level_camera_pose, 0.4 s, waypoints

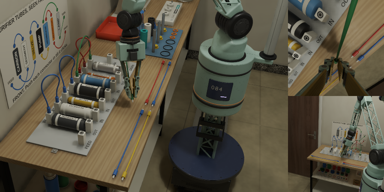R -7 993 1377, 7 96 -29, 96 1 27, 13. Base. Camera 1075, 3 59 81, 100 -5 0
R498748594507596471596501527013 B500500500

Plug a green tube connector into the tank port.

R498742596508596472596500527001
